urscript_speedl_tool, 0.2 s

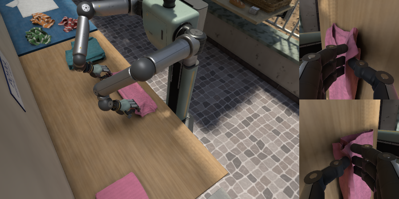R -295 1002 1050, 58 72 38, 60 -69 39, 0, tips 0 -7 142, 23 11 146, 0 11 145, -23 11 147. L -96 1002 752, 58 72 38, -60 69 -40, 0, tips 0 7 142, 23 -11 146, 0 -11 146, -23 -11 147. Base. Camera 1898, -1 77 64, 100 1 0

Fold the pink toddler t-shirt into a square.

speedl(in_tool([-0.002, -0.041, 0.001, 0.00, 0.00, 0.00]), a=5) # right
rq_move(255) # right
set_thumb([0.000, 0.000, 0.000]) # right
set_index([0.000, 0.000, 0.000]) # right
set_middle([0.000, 0.000, 0.000]) # right
set_ring([0.000, 0.000, 0.000]) # right
speedl(in_tool([-0.001, 0.040, 0.002, 0.02, 0.01, -0.01]), a=5) # left
rq_move(255) # left
set_thumb([0.000, 0.000, 0.000]) # left
set_index([0.000, 0.000, 0.000]) # left
set_middle([0.000, 0.000, 0.000]) # left
set_ring([0.000, 0.000, 0.000]) # left
set_base([0.000, 0.000, 0.00])
